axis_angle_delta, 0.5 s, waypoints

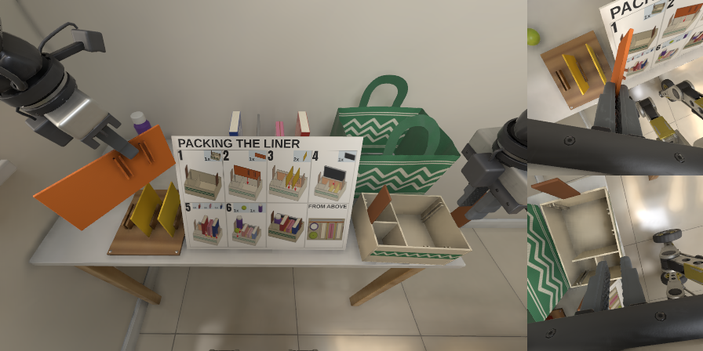R 307 -340 270, -1 -17 -98, -100 5 0, 15. L 388 230 323, 24 -18 -95, -60 -80 0, 3. Base. Head 0 50. Camera 117 0 576, 64 0 -77, 0 -100 0

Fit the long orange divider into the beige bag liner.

right position: 0.0 0.0 0.0
left position: 0.5 -6.5 2.9; rotation: -0.02 0.00 -1.00 13.6; gripper: 0.0
base: 0.0 0.0 0.0
